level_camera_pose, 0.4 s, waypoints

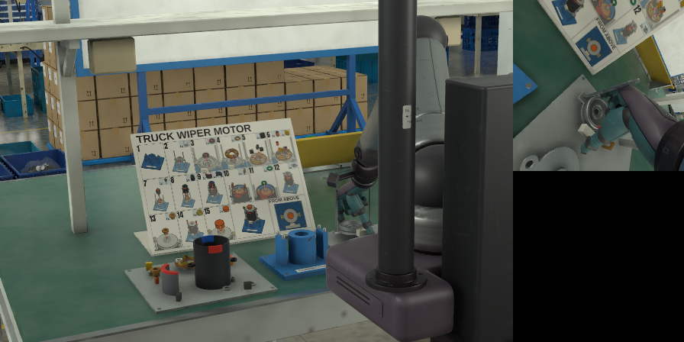R 218 633 1965, 21 98 7, -51 5 86, 72, tips 15 -12 123, 15 106 124, 6 44 74, -10 40 66, -22 39 60. Base. Camera 662, -1 24 97, 100 3 0
R554658741521598507449505586072t500500500i500500500m500500500r500500500l500500500 B500500500

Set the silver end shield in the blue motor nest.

R555658741521597507449505586047t500512502i500487502
